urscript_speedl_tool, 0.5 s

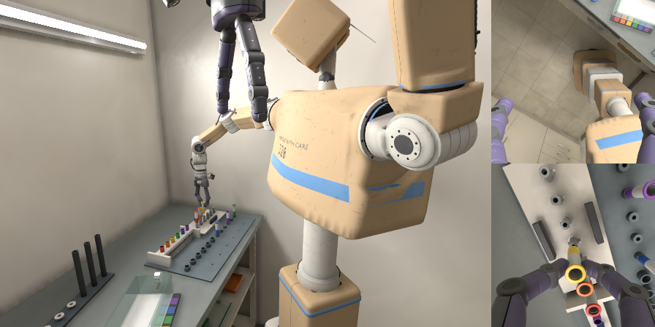R -223 521 1211, 1 100 -2, 74 -3 -67, 9, tips 0 -11 145, 0 14 146. L -11 12 336, 0 100 0, -33 0 94, 126, tips 0 75 146, 0 -74 147. Base. Camera 646, 0 25 97, 100 1 0

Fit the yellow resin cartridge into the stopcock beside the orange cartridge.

speedl(in_tool([0.002, 0.000, 0.029, -0.02, -0.01, 0.00]), a=5) # right
rq_move(255) # right
set_thumb([0.000, 0.000, 0.000]) # right
set_index([0.000, 0.000, 0.000]) # right
speedl(in_tool([0.000, 0.000, 0.000, 0.00, 0.00, 0.00]), a=5) # left
rq_move(0) # left
set_thumb([0.000, 0.000, 0.000]) # left
set_index([0.000, 0.000, 0.000]) # left
set_base([0.000, 0.000, 0.000])
